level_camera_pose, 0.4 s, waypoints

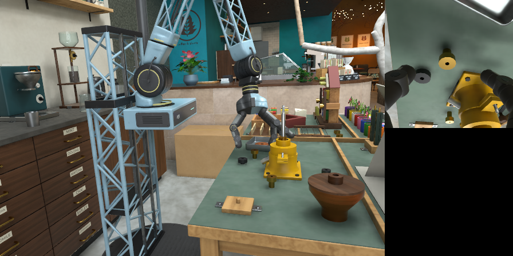R 213 284 1015, 2 95 -31, 99 -5 -10, 94, tips 0 -60 176, 30 122 159, 0 57 178, -30 124 157. Camera 349, -1 21 98, 100 6 0
R553571504502595469599495490094t500500500i500500500m500500500r500500500

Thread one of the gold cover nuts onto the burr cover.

R553577504502595469599495490064t500514500i500503497m500482500
